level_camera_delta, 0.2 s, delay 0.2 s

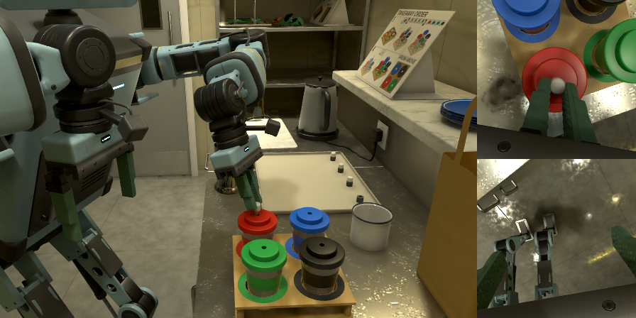R -194 262 440, 0 100 0, -32 0 -95, 110. L 24 362 629, 31 94 -17, -47 0 -88, 14. Base. Camera 517, -1 40 92, 100 1 0

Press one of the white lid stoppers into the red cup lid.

L500506500500500500494 B500500500
